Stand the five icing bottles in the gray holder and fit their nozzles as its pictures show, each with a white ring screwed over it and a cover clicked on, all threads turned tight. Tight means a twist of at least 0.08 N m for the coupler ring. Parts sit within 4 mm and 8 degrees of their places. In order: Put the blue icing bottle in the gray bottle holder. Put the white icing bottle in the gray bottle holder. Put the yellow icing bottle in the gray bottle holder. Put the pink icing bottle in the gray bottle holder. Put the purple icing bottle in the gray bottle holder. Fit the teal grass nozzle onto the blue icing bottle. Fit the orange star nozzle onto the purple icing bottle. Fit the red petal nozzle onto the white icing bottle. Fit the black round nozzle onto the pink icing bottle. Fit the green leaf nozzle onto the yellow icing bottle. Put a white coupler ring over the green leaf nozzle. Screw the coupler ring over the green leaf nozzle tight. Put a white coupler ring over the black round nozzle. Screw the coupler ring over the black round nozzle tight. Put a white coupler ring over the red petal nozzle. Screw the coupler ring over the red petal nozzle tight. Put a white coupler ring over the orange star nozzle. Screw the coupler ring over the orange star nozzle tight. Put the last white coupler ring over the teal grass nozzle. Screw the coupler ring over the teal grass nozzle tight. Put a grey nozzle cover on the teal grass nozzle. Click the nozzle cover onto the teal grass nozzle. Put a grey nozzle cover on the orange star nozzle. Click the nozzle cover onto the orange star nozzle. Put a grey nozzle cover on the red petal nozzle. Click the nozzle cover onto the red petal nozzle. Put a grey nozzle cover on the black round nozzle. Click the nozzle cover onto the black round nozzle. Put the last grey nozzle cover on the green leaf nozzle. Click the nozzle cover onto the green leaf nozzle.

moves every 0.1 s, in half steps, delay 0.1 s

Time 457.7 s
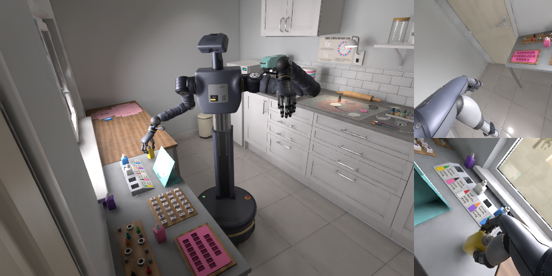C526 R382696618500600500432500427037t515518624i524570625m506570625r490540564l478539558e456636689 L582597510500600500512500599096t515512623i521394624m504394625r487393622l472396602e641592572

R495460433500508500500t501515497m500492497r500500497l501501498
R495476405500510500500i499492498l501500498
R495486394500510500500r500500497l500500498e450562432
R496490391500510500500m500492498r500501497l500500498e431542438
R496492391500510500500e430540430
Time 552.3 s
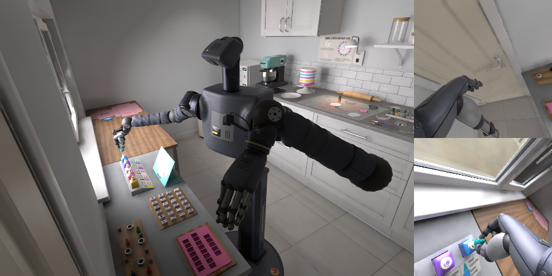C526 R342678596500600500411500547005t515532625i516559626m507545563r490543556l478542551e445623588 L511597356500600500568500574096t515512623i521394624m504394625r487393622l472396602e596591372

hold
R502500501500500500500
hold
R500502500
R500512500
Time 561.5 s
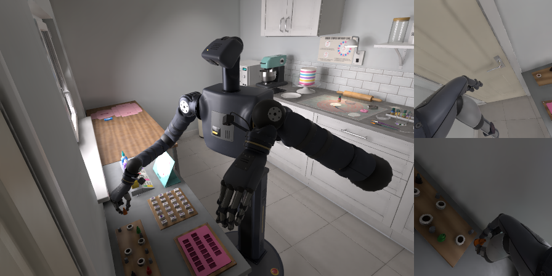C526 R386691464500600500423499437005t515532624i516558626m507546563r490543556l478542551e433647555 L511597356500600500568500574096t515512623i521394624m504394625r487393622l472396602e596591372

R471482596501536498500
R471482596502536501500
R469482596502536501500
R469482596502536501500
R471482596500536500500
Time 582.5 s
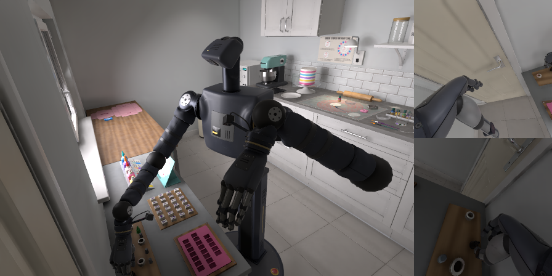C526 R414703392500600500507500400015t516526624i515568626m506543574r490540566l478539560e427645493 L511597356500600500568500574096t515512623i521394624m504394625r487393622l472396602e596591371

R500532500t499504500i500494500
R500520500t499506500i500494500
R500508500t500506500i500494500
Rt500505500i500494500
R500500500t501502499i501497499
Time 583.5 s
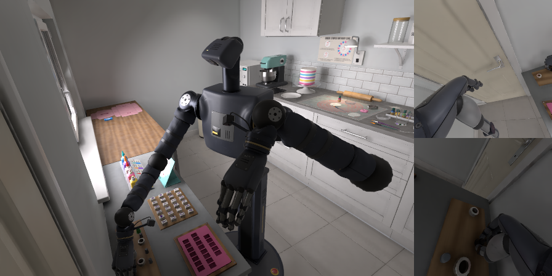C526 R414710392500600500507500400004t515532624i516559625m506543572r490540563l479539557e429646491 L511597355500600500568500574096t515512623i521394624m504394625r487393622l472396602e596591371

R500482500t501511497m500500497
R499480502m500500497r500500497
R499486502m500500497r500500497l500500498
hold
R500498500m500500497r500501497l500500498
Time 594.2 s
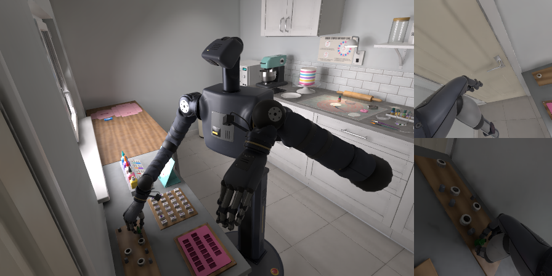C526 R404710448500600500439500421007t515530625i516560626m507543574r490540566l478539560e436653545 L511597356500600500568500574096t515512623i521394624m504394625r487393622l472396602e596591371

Rt501509497i501491496m500500497r500500497l501500497
R500496500t501512497i502489496
R500490500i501491497m500500497r500500497
R499482502i501490497m500500497r500500497l501500497e488490503
R499478502t501511497m500500497
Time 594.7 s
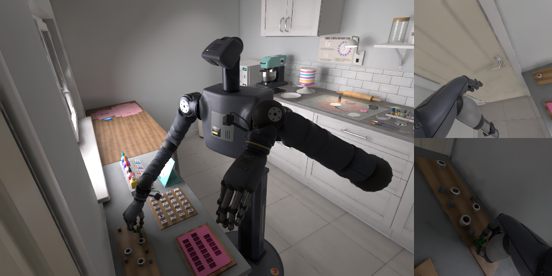C526 R404708448500600500439500421005t515531624i516559625m507544571r490540563l479539557e436653546 L511597356500600500568500574096t515512623i521394624m504394625r487393622l472396602e596591371

R500484500i502489497m500500497r500500497
Rm500500497r500500497l500500498
hold
Rm500500497r500501497l500500498
R500498500
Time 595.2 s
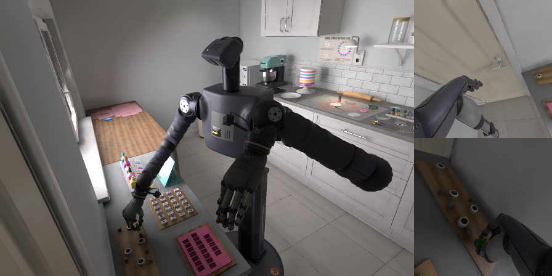C526 R404705448500600500439500421005t515531624i516558626m507544567r490540559l479539554e434652546 L511597356500600500568500574096t515512623i521394624m504394625r487393622l472396602e596591371

R500486500500508500500t502511497m500500497l500501499
R498474504500518500500
R493462521500528500500m500501498r499501499l500501499
R487456540500534500500
R482462562500536500500
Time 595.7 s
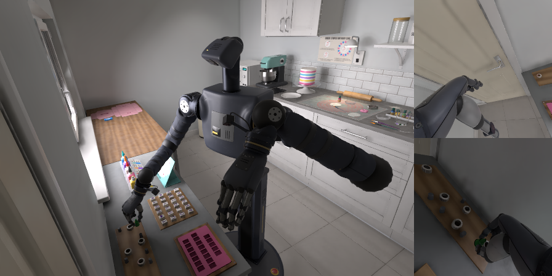C526 R403699451500600500427500431005t515531624i516558626m507544563r490541557l479540552e436652547 L511597355500600500568500574096t515512623i521394624m504394625r487393622l472396602e596591371

R477468577500536500500r500502499l500501499
R474472585502536501500
R471476586502538501500
R472476584500538500500
R474476585500536500500
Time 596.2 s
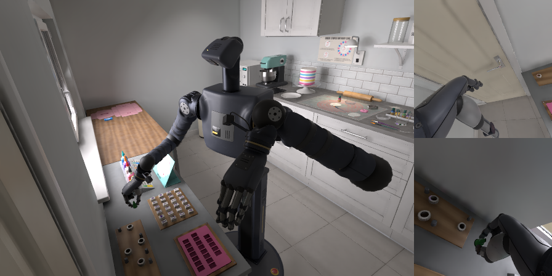C526 R396690473500600500408500461005t515531624i516558626m507545563r490543556l478541551e440649559 L511597356500600500568500574096t515512623i521394624m504394625r487393622l472396602e596591371

R474478585502536501500
R474478585503536499500e514480539
R472476584501536498500e514480537
R472476584500536500500e519482532
R474478585502538501500
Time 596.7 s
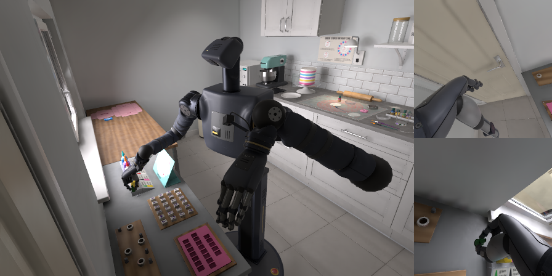C526 R388684496500600499400500495005t515531624i516558626m507545563r490543556l478541551e446644571 L511597356500600500568500574096t515512623i521394624m504394625r487393622l472396602e596591371

R474478585502538501500
R474476585502536501500
R474478585502536501500
R475486577501536498500e512496507
R479492563501536498500e506500502
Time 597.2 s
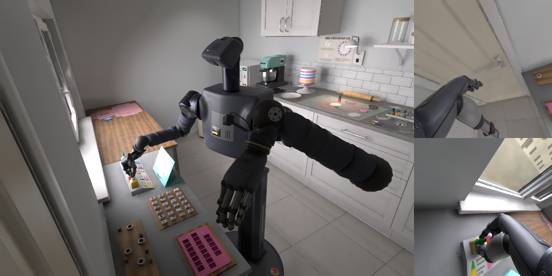C526 R382678518500600500404500527005t515531624i516558626m507545563r490543556l478541551e452641577 L511597356500600500568500574096t515512623i521394624m504394625r487393622l472396602e596591371

R485504544502530501500
R491512525502520501500
R498510510500510500500
R499502502
R500500500502500501500
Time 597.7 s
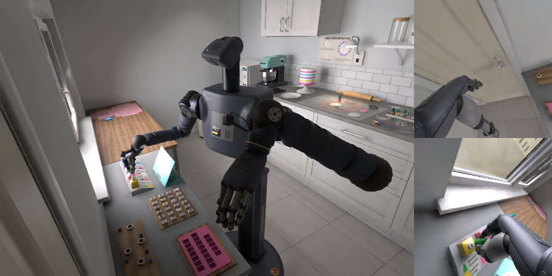C526 R378679528500600500413500549005t515531624i516558626m507545563r490543556l478541551e454643576 L511597356500600500568500574096t515512623i521394624m504394625r487393622l472396602e596591372

hold
R500500500500500500500
R498502499
R498512499
R499522502
R498524504
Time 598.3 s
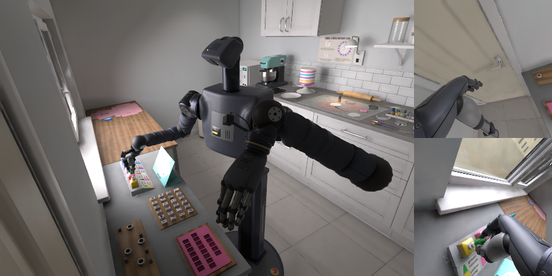C526 R378680528500600500413500549005t515531624i516558626m507545563r490543556l478541551e454643576 L511597356500600500568500574096t515512623i521394624m504394625r487393622l472396602e596591372

R497524501t503511497i501490496
R500522500
R500516500
R500512500
R500510500
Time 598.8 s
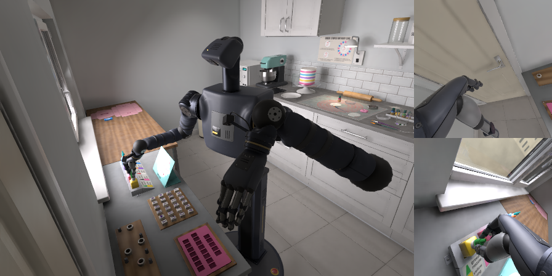C526 R378686529500600500413500549006t516531624i516558625m507545563r490543556l478541551e456644575 L511597356500600500568500574096t515512623i521394624m504394625r487393622l472396602e596591372

R500506500
hold
hold
Rt501506499i501495499
R500500500500502500500t500499500i500499500
Rt500498500i500501500
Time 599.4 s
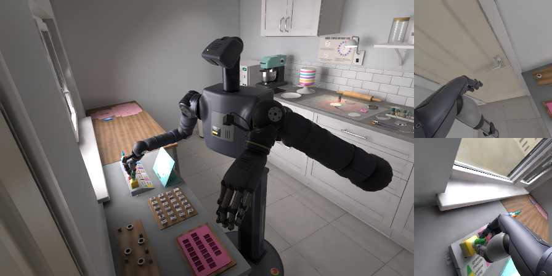C526 R378687529500600500413500549006t516531624i516559625m507545563r490543556l478541551e456645575 L511597356500600500568500574096t515512623i521394624m504394625r487393622l472396602e596591371

R500496500500500500500t500497500i500502500
R500486500500498500500t500497500i499504500
R499472502t500493500i499510500m500500502r500499502l500499501e490488509
R499456502t499488500i499515500m500497504r500496503l501498505e485486509
R500448500t499491500m500500505r500499505l500499504e484490506
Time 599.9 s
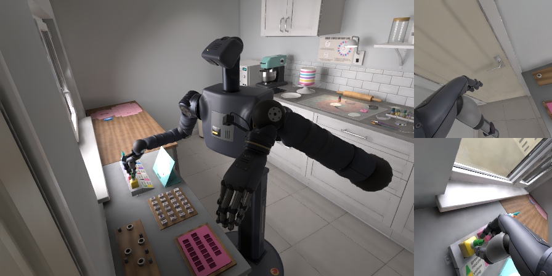C526 R378684529500600500413500549013t516526625i515564626m507545563r490543556l478541551e455644576 L511597356500600500568500574096t515512623i521394624m504394625r487393622l472396602e596591372

R500458500t499494500m499500506r500499504l500499503e488492503
R500474500m499500506r500501505l501499505
R500486500i500501500m500500506r500499505l501499504
Rm500500504r500499504l501500504
Rr500500502
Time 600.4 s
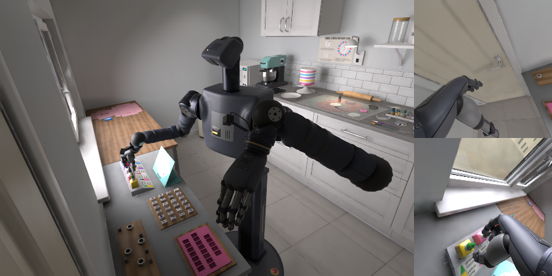C526 R378675529500600500413500549028t515517625i515576626m506543572r490541563l479539558e452642577 L511597356500600500568500574096t515512623i521394624m504394625r487393622l472396602e596591371

Rr500500501
hold
Rt500497501i501505501m500500505
Rt500489501i502513501m499505523
Rt500479500i505521500m498528544
Rt500476498i506522498m499552544
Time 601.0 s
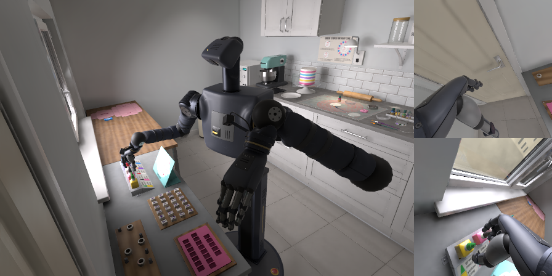C526 R378675529500600500413500549035t515513625i515582627m506543581r490540566l479539560e452642577 L511597356500600500568500574096t515512623i521394624m504394625r487393622l472396602e596591371

Rt500481497i506514498m500552527
Ri505509498m502538508
Rm502518500
hold
hold
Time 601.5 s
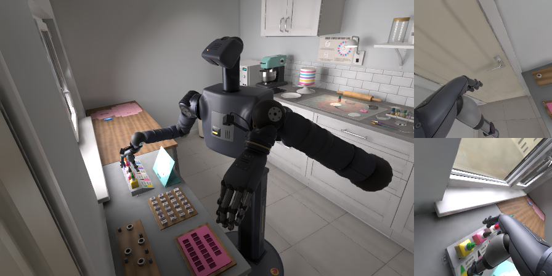C526 R378675529500600500413500549096t515488623i524606624m506605625r490540566l479539560e452642577 L511597356500600500568500574096t515512623i521394624m504394625r487393622l472396602e596591372

hold
R501484498500494500500t500513501i500489501m500492500
R504468491500486500500t500517501i500484501m500487500
R511468470500478500500t500516501i500486501m500487500
R520480443500474500500t500513500i500488500m500488500
R526496420500472500500t500513500i500487500m500488500e471500487
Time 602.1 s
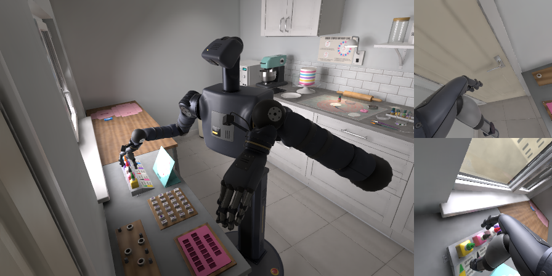C526 R379670526500600500408500540075t515503624i524592625m506595625r490540566l479539560e451640578 L511597356500600500568500574096t515512623i521394624m504394625r487393622l472396602e596591371

R531510404500472500500t500505500i500489500m500488500e464504478
R533516399500472500500t500504500i500495500m500494500e464512467
R533518399498472499500t500503500i500497500m500495500e466518459
R532518401498472499500t500502500m500499500
R534518401498472499500t501506500i499496500m500497500r500500499l500500498
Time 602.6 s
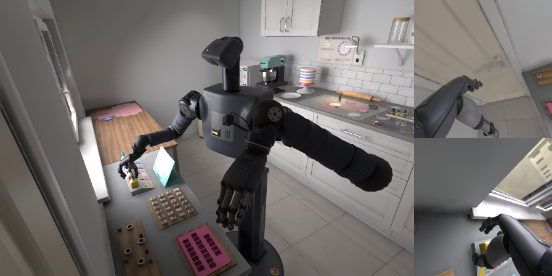C526 R387672500500600501401500514052t515513624i524579625m506581625r490540566l479539560e442642570 L511597356500600500568500574096t515512623i521394624m504394625r487393622l472396602e596591371

R535518400498472499500t500501500i500499500m500499500r500500501l500500499
R533518399498472499500t500505500i500497500m500497500r500500499
R533518399500472500500t500499500i500502500m500499500r500500501l500500501
R535518400500472500500
R534518401498472499500i500502500
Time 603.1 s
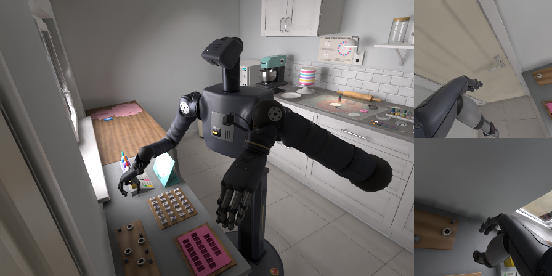C526 R397677472500600501401500487044t515518624i524576625m506578625r490540565l479539559e436650552 L511597356500600500568500574096t515512623i521394624m504394625r487393622l472396602e596591371

R532518401498472499500e492516433
R532518401498472499500e491514431
R534518401498472499500e496514429
R535518400500472500500e501510428
R533516399500472500500
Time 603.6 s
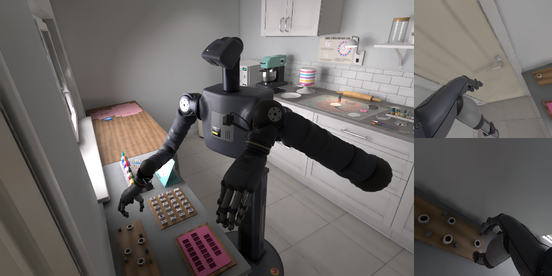C526 R406682444500600501408500461047t515516624i524578625m506578625r490540566l479539559e434656532 L511597356500600500568500574096t515512623i521394624m504394625r487393622l472396602e596591371

R532518401498472499500
R534518401498472499500
R534516401497472501500
R532518401497472501500
R532518401498472499500
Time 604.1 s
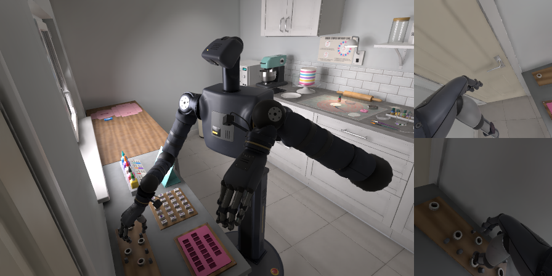C526 R414687419500600501420500440047t515516624i524578625m506578625r490540566l479539559e435656511 L511597356500600500568500574096t515512623i521394624m504394625r487393622l472396602e596591372

R534518401498472499500
R534518401498472499500
R532518402498472499500e508472423
R529520408500472500500e509470425
R525524422500474500500e514472434
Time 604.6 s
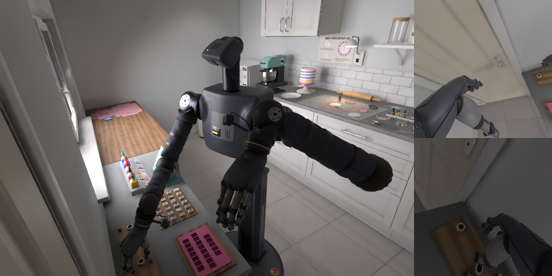C526 R424692391500600500440500420047t515516624i524578625m506578625r490540566l479539559e438651489 L511597356500600500568500574096t515512623i521394624m504394625r487393622l472396602e596591372

R519528447498480499500
R510526472498486499500
R505516489498492499500
hold
hold
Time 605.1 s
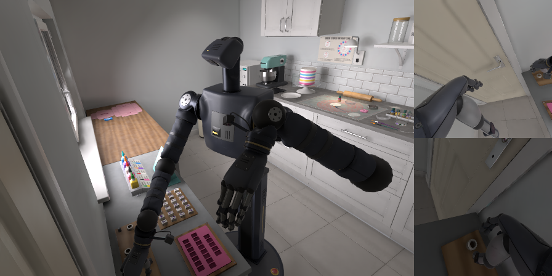C526 R429698375500600501457500410047t515516624i524578625m506578625r490540566l479539559e441646477 L511597355500600500568500574096t515512623i521394624m504394625r487393622l472396602e596591371

hold
R499522502t500504500i500496500m500496500
R499542502t500505500i500495500m500495500
R501546503i500495500
R499542502t500504500i500495500m500495500
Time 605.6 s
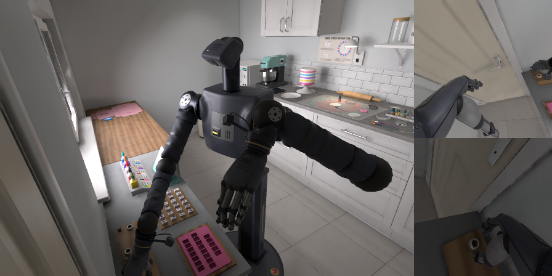C526 R429703375500600500457500410041t515518624i524575625m506575625r490540566l479539559e442646477 L511597356500600500568500574096t515512623i521394624m504394625r487393622l472396602e596591371

R499532502t500504500i500495500m500495500
R500520500i500495500m500495500e495494496
Rt500504500i500495500m500495500
Rt500504500i500495500m500495500
R499500502t500504500i500495500m500495500
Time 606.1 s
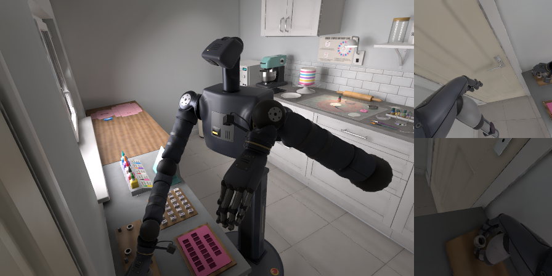C526 R429710375500600500457500410029t515524624i524567625m506568625r490540566l479539559e443646476 L511597355500600500568500574096t515512623i521394624m504394625r487393622l472396602e596591371

Rt500499500i500494500m500495500
Rt500504499i500498499m500499499r500500499
R500498500t501510498i499497499m500498499r500500497l500500498
R500484500t501517496i499496498m500496498l501500497e488494503
R500462500500498500500m500495498r500500497
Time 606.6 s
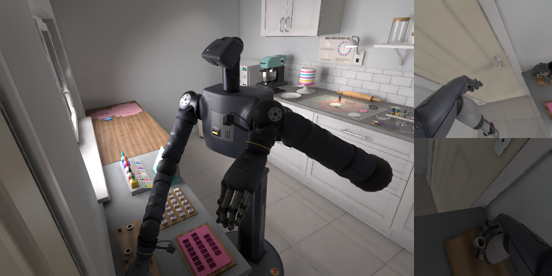C526 R429710375500600500457500410024t515525624i524564625m506564625r490540565l479539559e443646476 L511597356500600500568500574096t515512623i521394624m504394625r487393622l472396602e596591371

R499436502i499492498m500493498r500500497l501501497
R498416504500496500500m500492497r500500497
R496402509r500500497l500500498
R496396514501496498500r500500497l500500498
R491400526e459482519
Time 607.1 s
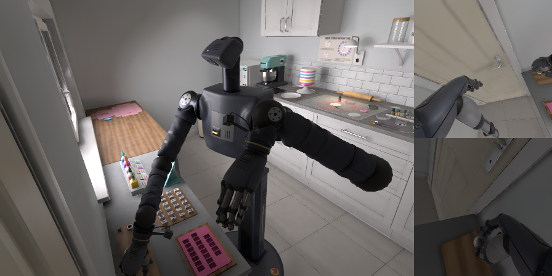C526 R429694376499600500459500409022t515527624i524564626m507564625r490540561l479540555e436644479 L511597356500600500568500574096t515512623i521394624m504394625r487393622l472396602e596591371

R485406544500498500500t502514497r500501497l500501498
R479418563500496500500
R475430577e465504555
R471440586503498499500r499501499l500501499e467504560
R471444588503496499500
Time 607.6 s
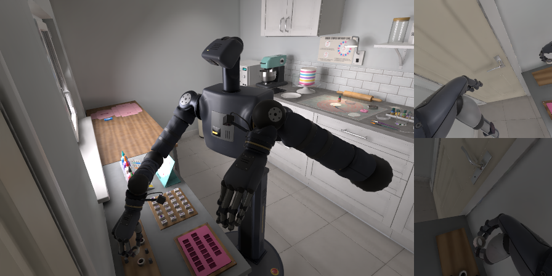C526 R424667390499600499462499408022t515526624i524564626m507564625r491541557l479541552e425642490 L511597355500600500568500574096t515512623i521394624m504394625r487393622l472396602e596591372

R469444587
R471448588501498498500m499493498r500501499l500501499
R470462589501496498500
R469478591
R467492597
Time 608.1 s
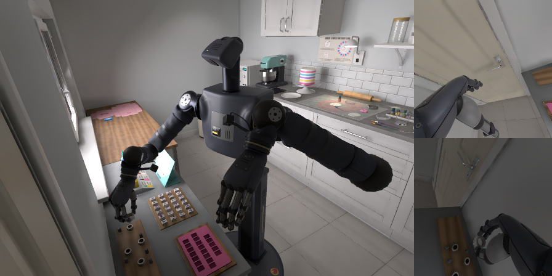C526 R416653414500600499465499407022t515527624i524564626m506564625r490542556l478542551e416640509 L511597355500600500568500574096t515512623i521394624m504394625r487393622l472396602e596591371

R467498601502496501500
R466500603
R466500603501498498500
R466500603501498498500
R467500601500496500500
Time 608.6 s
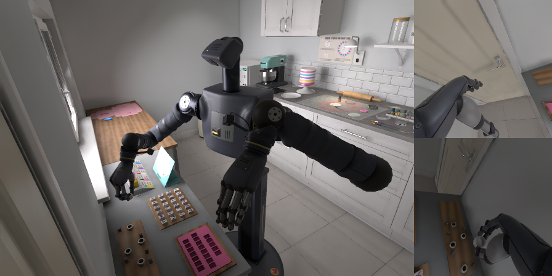C526 R407652442500600500467500406022t516526624i524564626m506564625r490542556l478542551e413635539 L511597356500600500568500574096t515512623i521394624m504394625r487393622l472396602e596591371

R468500599
R466502599501498498500
R470500589501498498500e527424594
R475498577502496501500e541474566
R475502577e558526547
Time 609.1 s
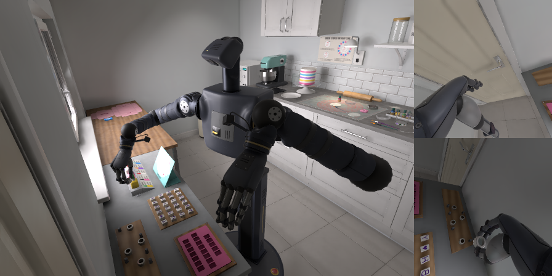C526 R398651469500600499469499405022t516526624i524564626m506564625r490542556l478542551e417615571 L511597356500600500568500574096t515512623i521394624m504394625r487393622l472396602e596591371

R470504589501498498500e571544542
R468508599501498498500
R468524599502498501500
R469540596502498501500
R471548592503498499500
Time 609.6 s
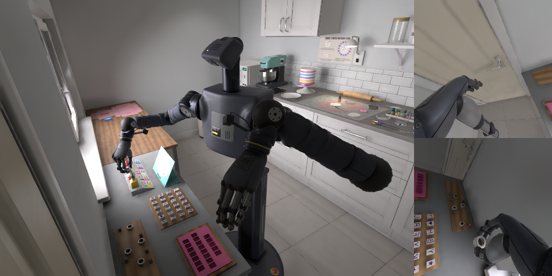C526 R390654493500600499472499404022t516527624i524564626m506564625r490542556l478542551e436624582 L511597356500600500568500574096t515512623i521394624m504394625r487393622l472396602e596591371

R469550591503498499500
R469552591502498501500
R472552588502496501500
R474550580
R478546567500498500500
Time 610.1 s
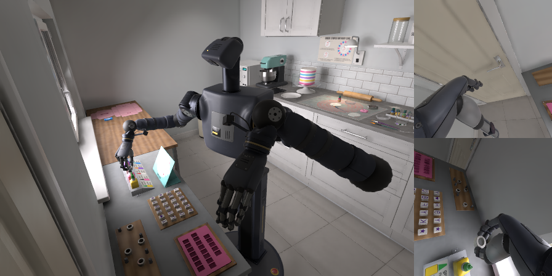C526 R382666516500600500474500403022t516527624i524564626m506564625r490542556l478542551e450630586 L511597355500600500568500574096t515512623i521394624m504394625r487393622l472396602e596591371

R486540542500498500500
R494530519
R498516506
hold
hold
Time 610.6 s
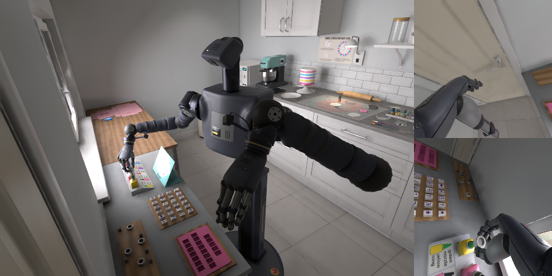C526 R378677529500600499476499403022t516527624i524564626m506564625r490542556l478542551e452632585 L511597356500600500568500574096t515512623i521394624m504394625r487393622l472396602e596591371

hold
hold
R501508498
R501518498
R499526497
R499532497
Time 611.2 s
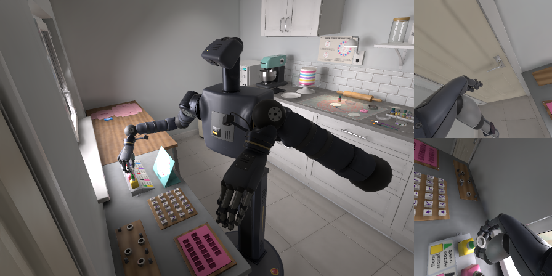C526 R378679529500600500476500403022t516527624i524564626m506564625r490542556l478542551e453632585 L511597356500600500568500574096t515512623i521394624m504394625r487393622l472396602e596591371

R501530498
R500524500
R500520500
R500518500
R500516500
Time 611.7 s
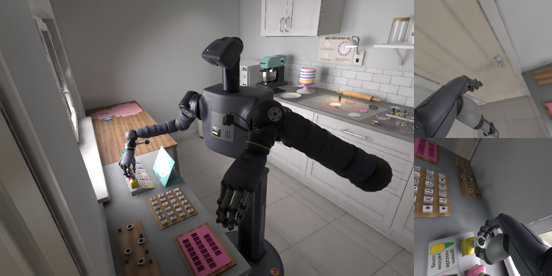C526 R378686528500600500476500403022t516527624i524564626m506564625r490542556l478542551e453634583 L511597356500600500568500574096t515512623i521394624m504394625r487393622l472396602e596591371

R500512500
R500510500
R500506500500502500500
R500502500500516500500
R500502500500534500500
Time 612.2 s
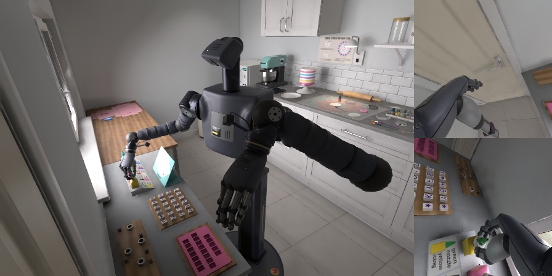C526 R378689528500600500476500403022t516526624i524564626m506564625r490542556l478542551e453636583 L511597356500600500568500574096t515512623i521394624m504394625r487393622l472396602e596591371

R500502500500560500500
R500504500501582498500
R500502500500596500500
R500502500500602500500e566570439
R500504500500606500500
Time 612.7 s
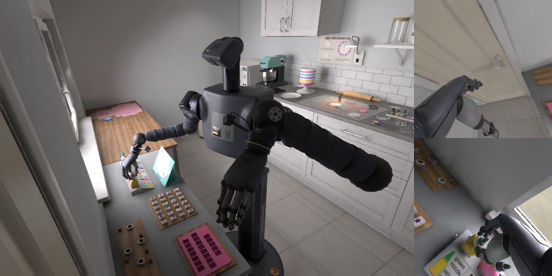C526 R378689528500600500424500435022t515526624i524563626m506564625r490542556l478542551e466642580 L511597356500600500568500574096t515512623i521394624m504394625r487393622l472396602e596591371

R500502500502610501500
R500502500502612501500
R500504500501612498500e492556383
R500502500501610498500e465532411
R499502502501610498500e449522417
